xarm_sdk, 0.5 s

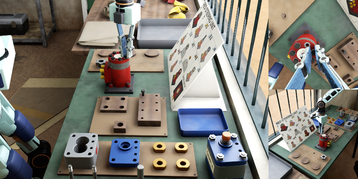R 512 36 969, 0 -1 -100, 75 -66 0, 12. Base. Camera 314 -1095 1527, 16 83 -53, 98 -21 -2
arm.set_servo_cartesian([512.3, 35.9, 969.0, 180.0, 0.4, 48.4])
arm.set_gripper_position(73)
base.move(0.0, 0.0, 0.0)

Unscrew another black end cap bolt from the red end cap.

arm.set_servo_cartesian([508.1, 37.8, 969.0, 180.1, 0.3, 85.3])
arm.set_gripper_position(46)
base.move(-0.1, 0.1, 0.0)
